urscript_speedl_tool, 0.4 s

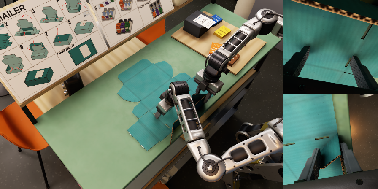R 265 886 625, -13 98 -12, 69 0 -72, 38. L 96 908 572, -18 97 19, -72 0 -69, 79. Base. Camera 925, 0 81 59, 100 0 0

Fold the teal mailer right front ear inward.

speedl(in_tool([-0.011, 0.002, 0.002, 0.00, 0.00, 0.00]), a=5) # right
rq_move(167) # right
speedl(in_tool([0.000, 0.000, 0.000, 0.00, 0.00, 0.00]), a=5) # left
rq_move(70) # left
set_base([0.000, 0.000, 0.000])
